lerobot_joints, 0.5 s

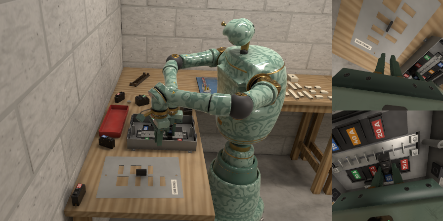R joints 99 -5 -104 76 -113 91 -23, 457 90 903, 0 1 -100, -97 22 0, 23. L joints 112 46 -103 82 133 -107 77, 562 308 1013, 0 1 -100, 15 -99 -1, 15. Torso joints 301. Base. Camera 760 1234 1661, -21 -86 -47, -98 21 4
{"right_j1.pos": 99.3, "right_j2.pos": -5.2, "right_j3.pos": -103.9, "right_j4.pos": 76.2, "right_j5.pos": -112.9, "right_j6.pos": 90.5, "right_j7.pos": -23.0, "right_grip.pos": 21, "left_j1.pos": 111.8, "left_j2.pos": 45.9, "left_j3.pos": -103.0, "left_j4.pos": 81.9, "left_j5.pos": 132.8, "left_j6.pos": -106.5, "left_j7.pos": 77.1, "left_grip.pos": 13, "t1.pos": 301.2, "forward.pos": 0.0, "left.pos": 0.0, "turn_left.pos": 0.0}

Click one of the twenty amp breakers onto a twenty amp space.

{"right_j1.pos": 99.7, "right_j2.pos": -5.4, "right_j3.pos": -103.9, "right_j4.pos": 75.6, "right_j5.pos": -112.3, "right_j6.pos": 91.2, "right_j7.pos": -23.8, "right_grip.pos": 33, "left_j1.pos": 111.8, "left_j2.pos": 45.9, "left_j3.pos": -103.0, "left_j4.pos": 81.9, "left_j5.pos": 132.8, "left_j6.pos": -106.5, "left_j7.pos": 77.0, "left_grip.pos": 13, "t1.pos": 301.1, "forward.pos": 0.0, "left.pos": 0.0, "turn_left.pos": 0.0}
